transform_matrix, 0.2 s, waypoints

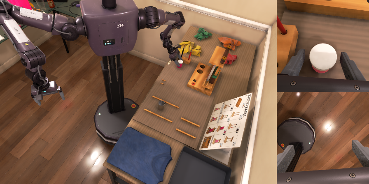R 320 -400 1159, 0 0 -100, 0 -100 0, 110. L -51 604 834, 50 50 -71, 71 -71 0, 67. Base. Camera 999 -154 2000, -57 21 -80, 30 95 3
right matrix: 1.000 0.004 0.000 0.320 0.004 -1.000 0.002 -0.400 0.000 -0.002 -1.000 1.159; gripper: 0.110
left matrix: 0.500 0.706 0.502 -0.051 0.499 -0.708 0.499 0.604 0.708 0.001 -0.706 0.834; gripper: 0.067
base: 0.000 0.000 0.000

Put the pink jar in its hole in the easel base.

right matrix: 1.000 0.004 0.000 0.321 0.004 -1.000 0.003 -0.400 0.000 -0.003 -1.000 1.159
left matrix: 0.499 0.707 0.501 -0.050 0.500 -0.707 0.500 0.605 0.707 0.001 -0.707 0.835; gripper: 0.027
